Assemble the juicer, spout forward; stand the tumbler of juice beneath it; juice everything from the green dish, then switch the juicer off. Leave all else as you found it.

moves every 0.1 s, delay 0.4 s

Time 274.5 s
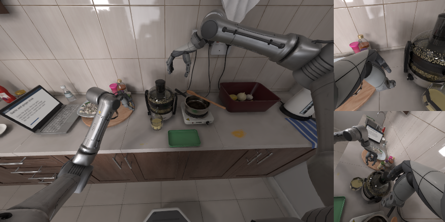C544 R514563384496600502411496545067t512509634i525593636m507593635r489593631e607531320 L446619383548587510520500402014t515471634i516428636m506453580r489456571e408628284 E497543

hold
hold
hold
hold
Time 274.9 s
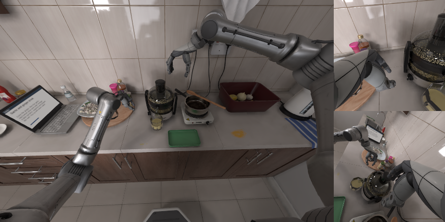C544 R514563384496600502411496545067t512509634i525593636m507593635r489593631e607531320 L446619383548587510520500402014t515471634i516428636m506453580r489456571e408628284 E497543

hold
hold
hold
hold
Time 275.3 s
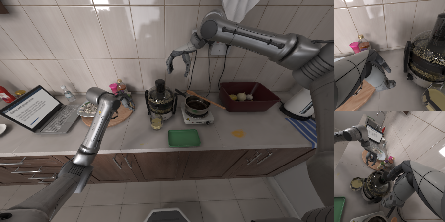C544 R514563384496600502411496545067t512509634i525593636m507593635r489593631e607531320 L446619383548587510520500402014t515471634i516428636m506453580r489456571e408628284 E497543

hold
hold
hold
hold
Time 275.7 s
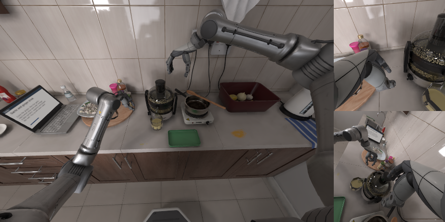C544 R514563384496600502411496545067t512509634i525593636m507593635r489593631e607531320 L446619383548587510520500402014t515471634i516428636m506453580r489456571e408628284 E497543

hold
hold
hold
hold
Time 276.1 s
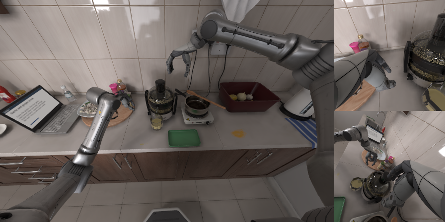C544 R514563384496600502411496545067t512509634i525593636m507593635r489593631e607531320 L446619383548587510520500402014t515471634i516428636m506453580r489456571e408628284 E497543

hold
hold
hold
hold
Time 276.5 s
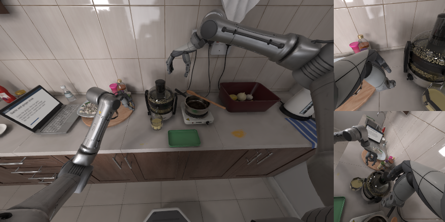C544 R514563384496600502411496545067t512509634i525593636m507593635r489593631e607531320 L446619383548587510520500402014t515471634i516428636m506453580r489456571e408628284 E497543

done
